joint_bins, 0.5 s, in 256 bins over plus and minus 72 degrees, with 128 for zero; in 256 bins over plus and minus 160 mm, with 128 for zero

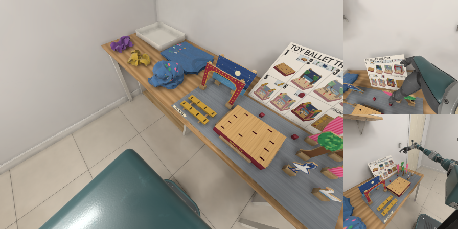R joints 84 56 -56 40 118 -69 7, 687 -423 335, 17 81 -56, 98 -19 1, 96, tips 15 -12 123, 24 105 124, 6 106 125, -10 40 66, -22 39 59. Torso joints 644. Base. Head 41 56. Camera 107 41 574, 42 37 -83, 66 -75 0

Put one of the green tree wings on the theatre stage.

127 128 129 128 127 128 128 255 128 128 128 128 128 128 128 128 128 128 128 128 128 128 128 94 128 128 128 128 128
